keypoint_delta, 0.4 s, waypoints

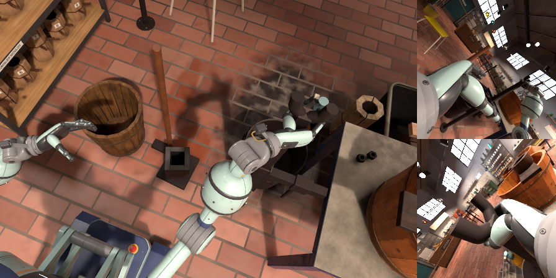R 299 654 372, 37 10 92, 93 3 -37, 26, tips 7 28 121, 17 80 124, 4 58 124, -12 68 121. L -338 871 349, 93 -8 -37, -37 3 -93, 96, tips 15 12 123, 21 -106 124, 4 -106 125, -13 -107 122. Camera 1719, 6 92 39, 100 -7 0

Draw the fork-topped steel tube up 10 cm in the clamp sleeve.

R497481497513503495485500506t510527491i502481499m500493497r500496499 L498499498500500501500499501
